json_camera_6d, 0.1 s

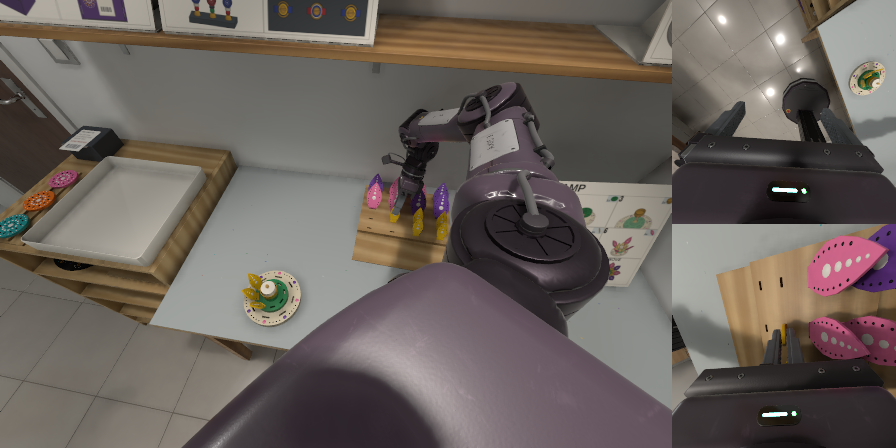R 196 -46 847, -25 82 51, 19 -48 86, 8. L -462 180 232, 0 59 80, 71 -57 42, 110. Base. Head -45 54. Camera 716, 0 -59 -81
{"right": {"position": [0.196, -0.046, 0.847], "rotation": [-0.950, -0.310, 0.034, 0.187, -0.481, 0.857], "gripper": 0.008}, "left": {"position": [-0.462, 0.180, 0.232], "rotation": [-0.708, -0.569, 0.419, 0.707, -0.569, 0.420], "gripper": 0.110}, "base": [0.000, 0.000, 0.000], "head": [-0.786, 0.934]}

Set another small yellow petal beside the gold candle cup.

{"right": {"position": [0.196, -0.046, 0.847], "rotation": [-0.950, -0.310, 0.034, 0.187, -0.481, 0.857], "gripper": 0.000}, "left": {"position": [-0.462, 0.180, 0.232], "rotation": [-0.708, -0.569, 0.419, 0.707, -0.570, 0.419], "gripper": 0.110}, "base": [0.000, 0.000, 0.000], "head": [-0.785, 0.934]}
